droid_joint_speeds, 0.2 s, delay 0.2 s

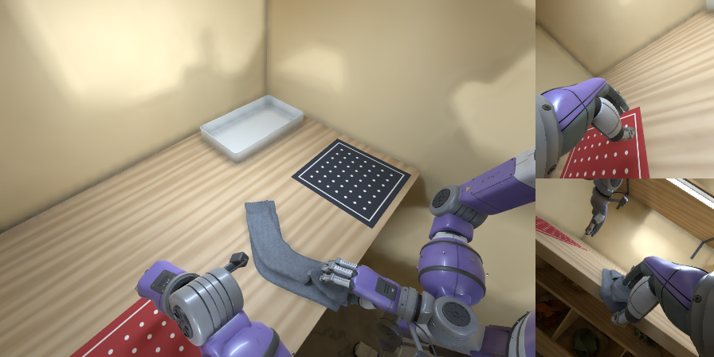R joints 41 17 -100 111 -64 -93 89, 301 71 5, 64 8 -76, 76 10 64, 60, tips 15 9 124, 21 83 125, 4 85 125, -13 84 121. L joints 40 34 -6 108 20 -74 24, 552 312 85, 14 2 -99, -98 -16 -14, 35, tips 15 -21 124, 21 -72 126, 4 -71 125, -13 -73 121. Torso joints 440. Base. Camera 305 339 596, 41 -55 -72, -79 -61 2

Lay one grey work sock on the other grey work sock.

[-0.01, 0.00, 0.00, 0.03, -0.01, -0.02, -0.03, 0.51, 0.000, 0.012, 0.000, 0.000, -0.016, 0.000, 0.000, -0.016, 0.000, 0.000, -0.016, 0.000, 0.00, 0.00, 0.00, 0.00, 0.00, 0.00, 0.00, 0.64, 0.000, 0.000, 0.000, 0.000, 0.000, 0.000, 0.000, 0.000, 0.000, 0.000, 0.000, 0.000, 0.000, 0.000, 0.000, 0.00]
